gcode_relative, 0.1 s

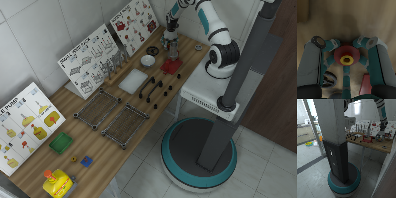R 534 -339 776, 0 0 -100, -59 81 0, 58, tips 0 -36 147, 35 -12 147, 22 30 147, -21 29 147, -34 -11 147. Base. Camera -117 936 2093, 32 -48 -82, -83 -56 1

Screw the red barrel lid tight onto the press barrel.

G91 G1 X0.0 Y0.0 Z0.0 A0.0 B0.0 C0.0 S39.7
M100 (thumb) 0.0 4.5 -1.1
M100 (index) -5.1 2.0 -2.1
M100 (middle) -3.9 -4.0 -2.3
M100 (ring) 3.2 -5.3 -2.0
M100 (little) 5.9 1.9 -2.3
